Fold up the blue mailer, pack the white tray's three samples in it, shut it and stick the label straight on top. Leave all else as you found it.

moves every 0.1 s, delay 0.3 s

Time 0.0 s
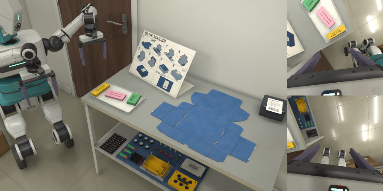C538 R374699504500600500417500444128e303647486 L425695591500600500417500444128e412644664

hold
R500498500 L500498500
R500492500e500492500 L500492500e500492500
R500485500e500484500 L500485500e500484500
R500479500e500480500 L500480500e500480500
R500475500e500478501 L500475500e499478499
R500477500e500479501 L500476500e499478499
R500480500e500481500 L500480500e500481500
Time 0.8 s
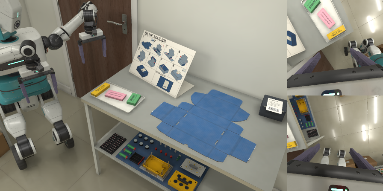C538 R374694504500600500417500444128e303644486 L425690591500600500417500444128e412640664

R500482500e500481500 L500482500e500482500
R500482500e500481500 L500482500e500481500
R500481500e500481500 L500482500e500481500
R500481500e500481500 L500481500e500481500
R500482500e500481500 L500481500e500481500
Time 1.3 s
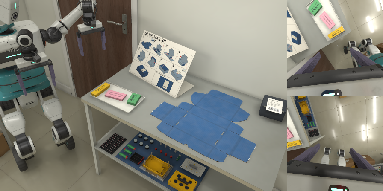C538 R374682504500600500417500444128e303632486 L425678591500600500417500444128e412629663

R500482500e500481500 L500481500e500481500
R500483500e500482499 L500483500e501482500
R500488500e500485498 L500488500e502485501
R500495500
hold
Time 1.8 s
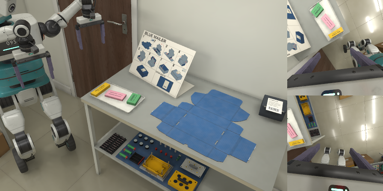C538 R374672504500600500417500444128e303622486 L425667592500600500417500444128e412618663

hold
hold
hold
hold
B500500493
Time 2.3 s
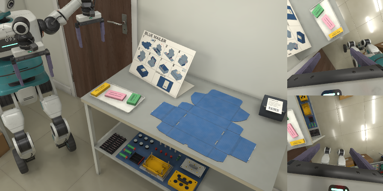C538 R374670503500600500417500444128e303618486 L425666591500600500417500444128e412615664

B500500482
B500500469
L500500499 B500500457
L500500498 B500500447
R499500499 B500500439
B500500432
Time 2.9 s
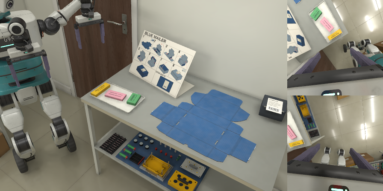C538 R370670500500600500414500448128e297618486 L425666585500600500414500448128e416615658

B500500428
B500500427
B500500427
B500500429
B500500434
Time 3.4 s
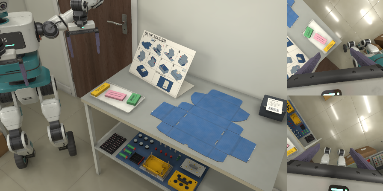C538 R346670487500600500404500470128e272618491 L421666556500600500404500470128e429614629

B500500442
B500500451
B500500462
B500500473
R501500500 L501500501 B500500486
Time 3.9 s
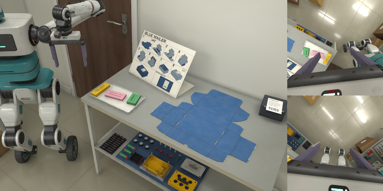C538 R318670480500600500400500496128e248618503 L408666528500600500400500496128e435614596

R502500500 B501500498
B506500506
L500500500 B512500512
B518500517
B524501523
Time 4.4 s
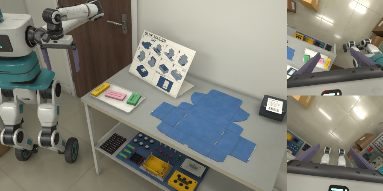C538 R309670480500600500400500505128e241618508 L402665519500600500400500505128e435615585

L501500500 B530501528
R501500500 L501500500 B535501533
B540501539
L500500500 B545502544
B550502548
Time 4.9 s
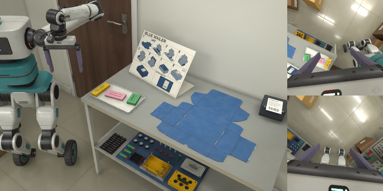C538 R317670469500600500400500497128e247618493 L407665516500600500400500497128e435615584

B555502552
B558503556
B561504559
B564504561
R501500500 B567504564
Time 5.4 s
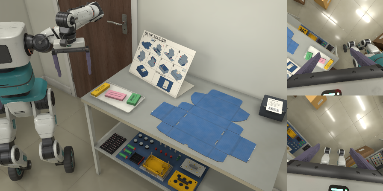C538 R339669447500600500402500480128e266618458 L419665509500600500402500480128e435615580

L500500500 B569504566
B570504568
B571504569
B571505569
B571505568
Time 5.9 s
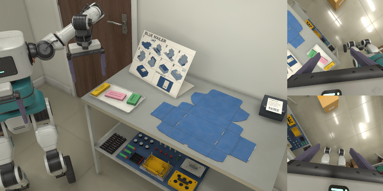C538 R375670423500600500410500457128e302618416 L438665502500600500410500457128e436615576

B570505568
B569504567
L500500501 B568504565
B566504563
B563503561
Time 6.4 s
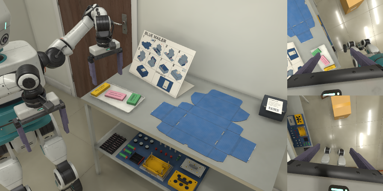C538 R420670408500600500424500435128e351618382 L460665501500600500424500435128e439615571

B560503558
B556503554
B552503550
B547502546
L500500500 B543501541
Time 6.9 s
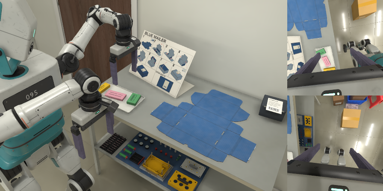C538 R463670404500600500442500418128e403618363 L480665505500600500442500418128e442615568

B538501536
B533501532
B527501526
B521500520
B515500515
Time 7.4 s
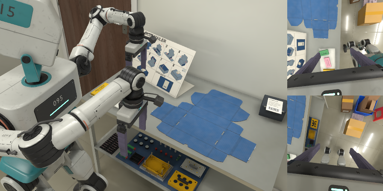C538 R494670408500600500457500410128e441618357 L493665510500600500457500410128e445615565

R499500499 L500500499 B509500509
hold
hold
L499499500
hold
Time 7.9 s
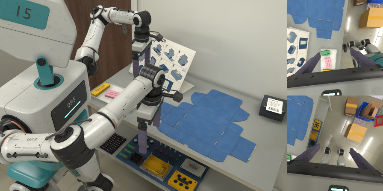C538 R506670412500600500464500407128e457618357 L498666513500600500464500407128e446615565

hold
B501500501
B506500509
B515500522
B525501537
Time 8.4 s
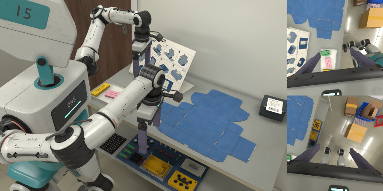C538 R506670412500600500464500407128e457618356 L498665513500600500464500407128e446615565

R502501501 L501501501 B534502549
B541502559
B546502566
B548503570
B548503570
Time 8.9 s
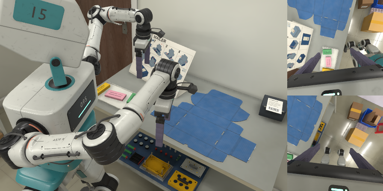C538 R521670422500600500476500403128e476618360 L500665521500600500476500403128e443615566

B545503567
B541503561
B535502552
B527501540
B518501526
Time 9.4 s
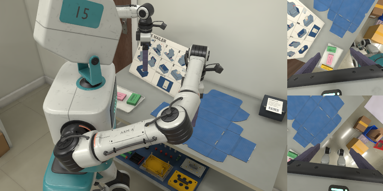C538 R546670445500600500500500400128e520618376 L502665537500600500500500400128e435615566

L499499499 B508500512
R499499499 L500500499 B501500510
B499500522
L499500501 B500500539
R500501502 B500500553
